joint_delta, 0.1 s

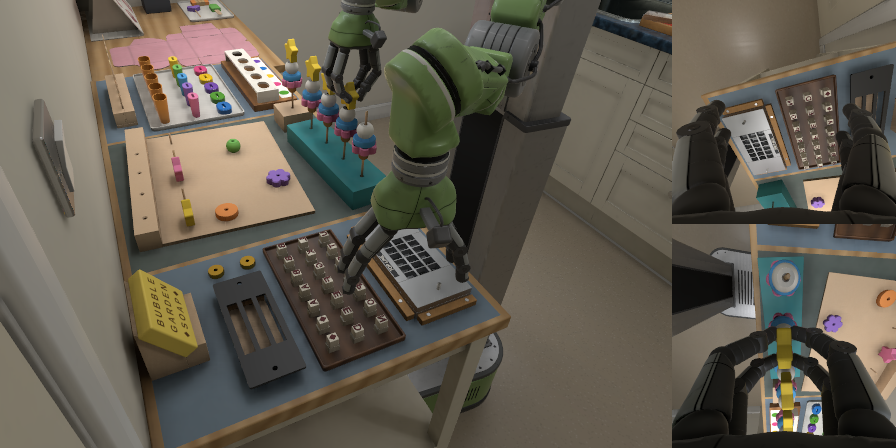R joints -49 -51 71 100 107 160 148, 256 -9 194, 6 2 -100, 99 16 7, 9, tips 18 -12 145, 18 13 146, -18 13 146, -18 -12 145. L joints 40 -32 74 68 125 142 -106, 346 424 148, 0 0 -100, 98 -18 0, 126, tips 18 74 147, 18 -74 147, -18 -74 147, -18 74 147. Torso joints 847. Base. Camera 581 799 576, -27 -72 -64, -94 34 2

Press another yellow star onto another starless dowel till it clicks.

R499503485503504496505491t500530482i500457470m500458471r500542471 L499500502499498502499500 B500500500
